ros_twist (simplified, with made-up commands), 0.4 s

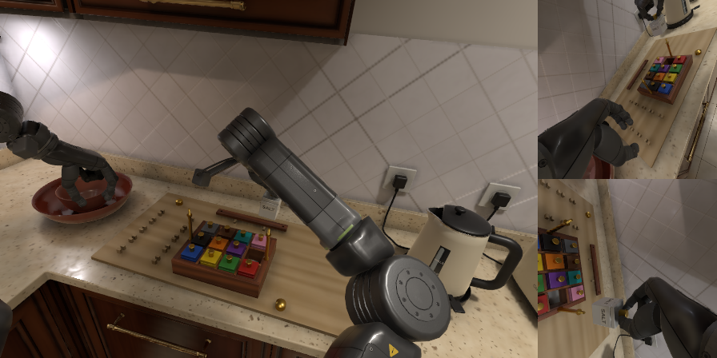R 570 -113 261, 30 -45 -84, 83 55 1, 2, tips 15 34 124, 16 57 125, 7 46 63, -10 42 56, -22 41 52. L 442 263 222, -1 0 -100, -87 50 0, 32, tips 15 -23 124, 24 -70 126, 6 -70 125, -10 -41 66, -21 -39 60. Base. Camera 46 -227 588, 85 20 -49, 28 -96 8

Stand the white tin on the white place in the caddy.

right_twist: {linear: {x: -0.026, y: 0.068, z: -0.159}, angular: {x: 0.00, y: 0.00, z: -0.01}}
right_gripper: {position: 0.000}
right_thumb: {thumb_x: 0.000, thumb_y: 0.000, thumb_z: 0.000}
right_index: {index_x: 0.000, index_y: 0.000, index_z: 0.000}
right_middle: {middle_x: 0.000, middle_y: 0.000, middle_z: 0.000}
right_ring: {ring_x: 0.000, ring_y: 0.000, ring_z: 0.000}
right_little: {little_x: 0.000, little_y: 0.000, little_z: 0.000}
left_twist: {linear: {x: 0.000, y: 0.000, z: 0.000}, angular: {x: 0.00, y: 0.00, z: 0.00}}
left_gripper: {position: 0.032}
left_thumb: {thumb_x: 0.000, thumb_y: 0.000, thumb_z: 0.000}
left_index: {index_x: 0.000, index_y: 0.000, index_z: 0.000}
left_middle: {middle_x: 0.000, middle_y: 0.000, middle_z: 0.000}
left_ring: {ring_x: 0.000, ring_y: 0.000, ring_z: 0.000}
left_little: {little_x: 0.000, little_y: 0.000, little_z: 0.000}
cmd_vel: {linear: {x: 0.000, y: 0.000}, angular: {z: 0.000}}
